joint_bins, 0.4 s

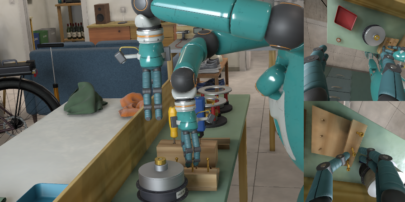R joints 98 11 -83 73 93 -72 -25, 409 158 90, -3 15 -99, -27 95 15, 21, tips 0 -20 146, 12 19 146, -12 18 147. L joints 106 83 -81 82 -73 100 -67, 477 402 330, -1 0 -100, 0 -100 0, 126, tips 0 75 145, 12 -74 147, -12 -74 147. Torso joints 481. Base. Camera 385 1495 637, 9 -96 -26, -100 -7 -7

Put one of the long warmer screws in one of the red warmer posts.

128 128 128 128 128 128 128 14 128 136 128 128 122 128 128 122 128 128 128 128 128 128 128 128 255 128 128 128 128 128 128 128 128 128 128 128 128 128
